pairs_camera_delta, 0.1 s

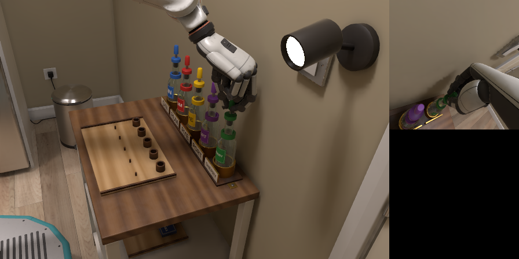R 98 -68 908, -1 82 58, 93 22 -29, 4, tips 22 52 176, 33 77 178, 9 77 177, -14 61 79, -31 59 72. Base. Camera 690, 5 -83 -56

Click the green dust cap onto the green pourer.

position x=-2 y=+4 z=+3 rotation rx=+0.0 ry=-0.2 rz=+0.6 grip=-4 thumb thumb_x=+2 thumb_y=+19 thumb_z=-6 index index_x=-3 index_y=-11 index_z=-4 middle middle_x=+0 middle_y=-6 middle_z=-2 ring ring_x=+0 ring_y=+0 ring_z=+0 little little_x=+1 little_y=+0 little_z=+1 | base forward=+0 left=+0 turn_left=+0.0
